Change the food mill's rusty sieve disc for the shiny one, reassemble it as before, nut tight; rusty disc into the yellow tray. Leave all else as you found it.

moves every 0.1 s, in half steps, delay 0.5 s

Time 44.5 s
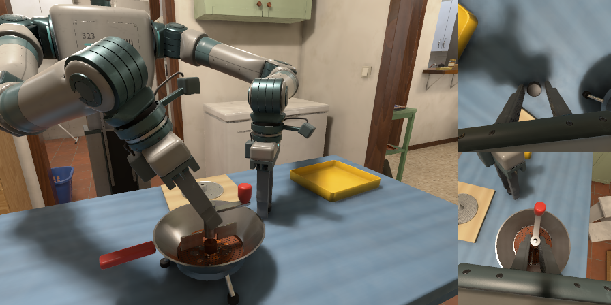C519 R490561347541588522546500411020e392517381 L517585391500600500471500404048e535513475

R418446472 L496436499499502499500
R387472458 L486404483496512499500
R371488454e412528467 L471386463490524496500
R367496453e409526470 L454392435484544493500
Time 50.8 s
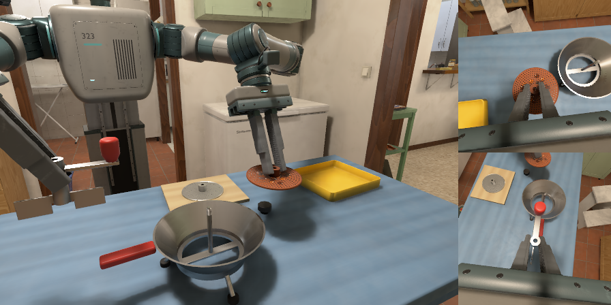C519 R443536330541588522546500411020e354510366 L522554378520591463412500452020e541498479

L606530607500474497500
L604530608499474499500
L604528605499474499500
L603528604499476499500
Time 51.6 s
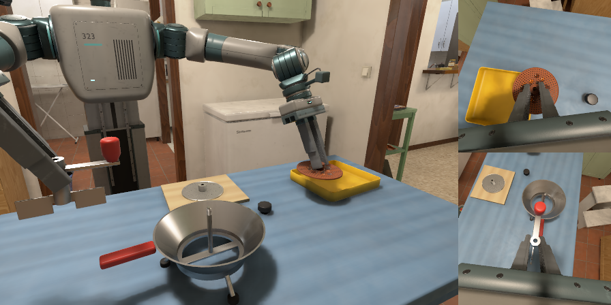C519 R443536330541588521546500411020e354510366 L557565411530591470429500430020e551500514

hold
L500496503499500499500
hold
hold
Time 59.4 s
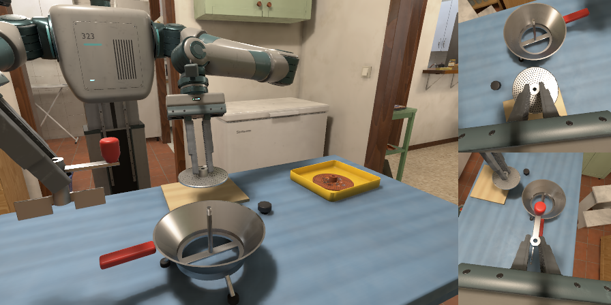C519 R443536330541588521546500411020e354510366 L482558387511592462403500474021e536504472

L516488390
L512520422496502499500
L508540455
L504540484
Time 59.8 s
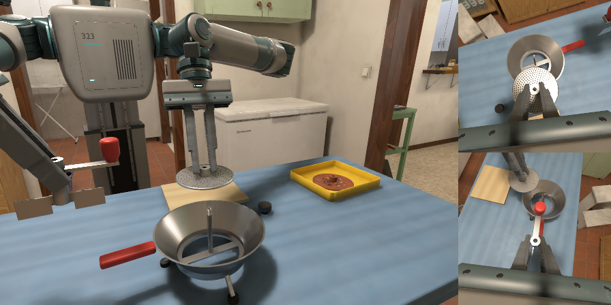C519 R443536330541588521546500411020e354510366 L486549367510592462403500475021e529497461

hold
hold
L500500503500500500500
hold
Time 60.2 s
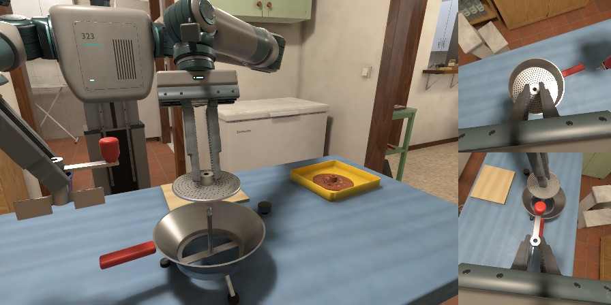C519 R442536330541588521546500411020e354510366 L488546348510592461403500476021e520494450

hold
hold
L499502504
L500508506
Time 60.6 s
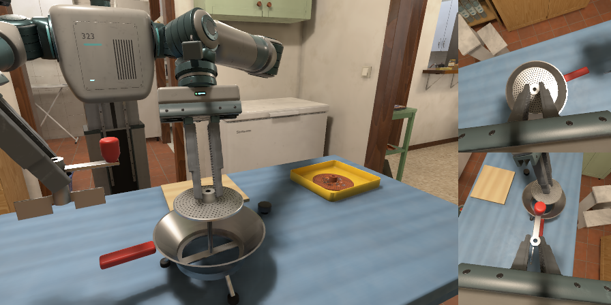C519 R443536330541588522546500411020e354510366 L489551346510591460403500477021e519497450

L499516507
L500522506
L499534504
L500548503
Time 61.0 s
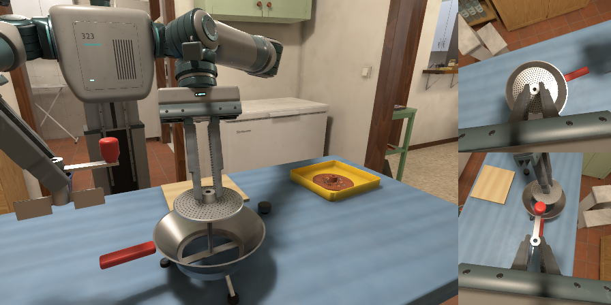C519 R443536330541588522546500411020e354510366 L489552346509591460403500477021e519497449

L500566503
L500576503
L500580503
L499578504
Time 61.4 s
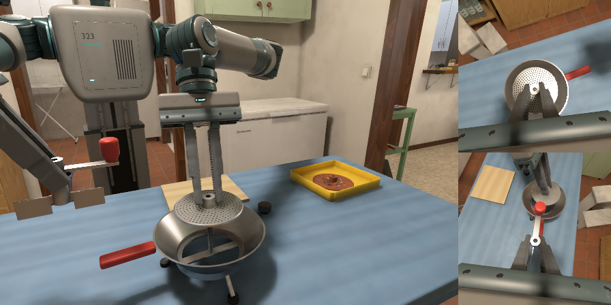C519 R443536330541588521546500411020e354510366 L488554346510591460403500477021e519499450

L500562503
L499546504
L500524503
hold
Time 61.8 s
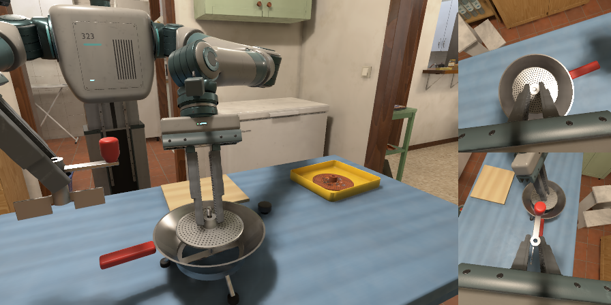C519 R443536330541588521546500411020e354510366 L489565346509591461403500477021e519504450

hold
hold
L499500501500500500527
hold
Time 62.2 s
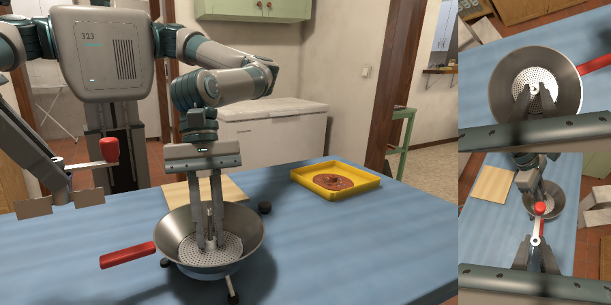C519 R443536330541588521546500411020e354510366 L489575346510591460403500477021e517510451

hold
hold
L500480503
L500448503
L500410503
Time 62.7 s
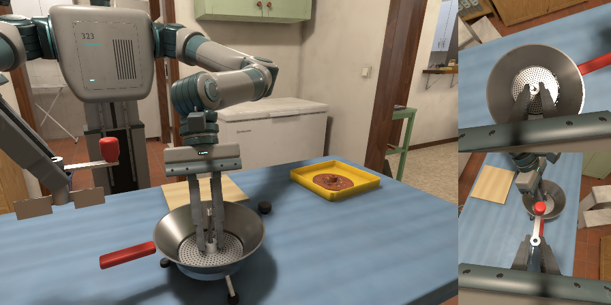C519 R442536330541588521546500411020e354510366 L489576346510591460403500477023e517511451

L500378503
R511496508 L504364513503494503508
R534498517 L513360527506484508500
R565498528 L530396552510466515500
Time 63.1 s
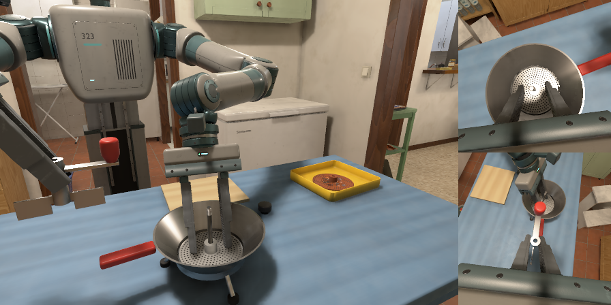C519 R443536330541588522546500411020e354510366 L488576346510591461403500477048e517511451

R594500539 L552456584516444527500e538476535
R612500549 L567516608521426532500
R621500551499500499500 L576550622524416532500
R623498551 L576566625527412529500
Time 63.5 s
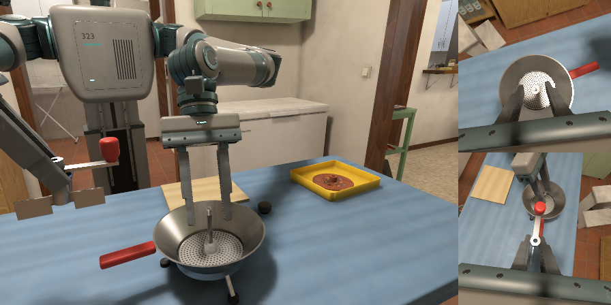C519 R443536330542588522546500411020e354510366 L489560346510591460403500476056e519502450

R621500551 L573570625527410527500
R619500550 L573570622528410522500
R618502549 L573570622530410518500
R602512542 L563570607527422513500
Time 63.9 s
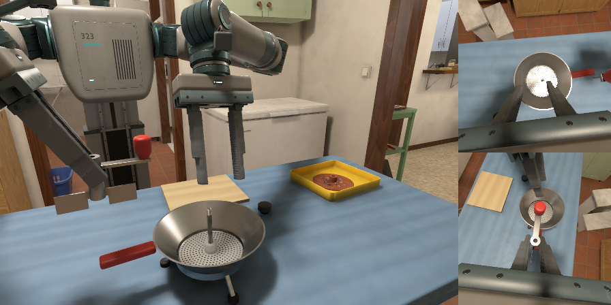C519 R455537335541588522546501411020e363509367 L495549357508595469412492453056e525496455

R571528531e571498533 L544572577520444508500
R538532518 L524560546511466503500
L507538521
R500510503
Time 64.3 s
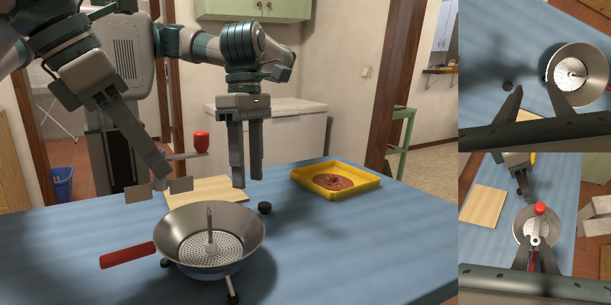C519 R475537342541588522546500411020e379506371 L508560376503599486447490416056e532503466

hold
R497498503
hold
hold
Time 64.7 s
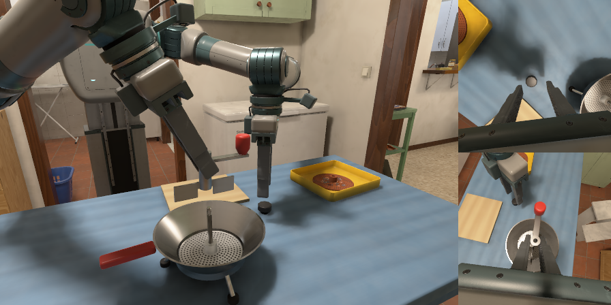C519 R489541348541589521546500411020e390504376 L517572390500600499481499402056e536509474

hold
hold
R493496501
L496496499
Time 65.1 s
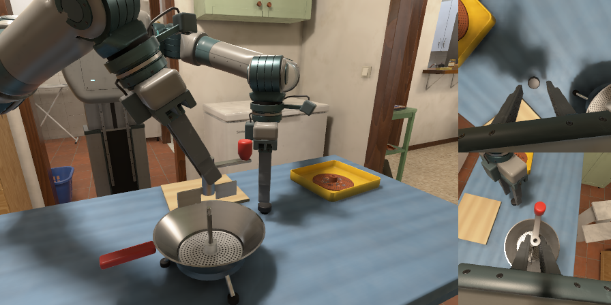C519 R490543348542588521546500411020e391506376 L517574391500600500484500401056e536510474

R493496501
hold
hold
L497496503
hold
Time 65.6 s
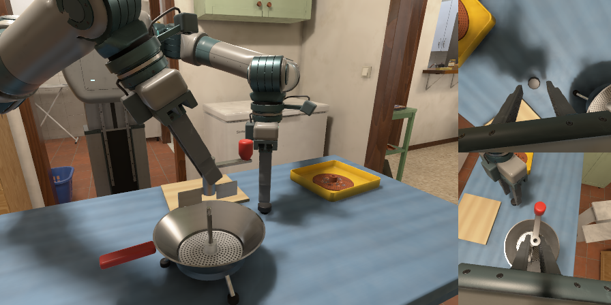C519 R490543348542588521546500411020e391505376 L517574391500600500484500401056e536510474

R496498501 L497498503
R496512501 L500514503
R496528501 L501532504
R497536503 L501544504
R499534501 L500544506
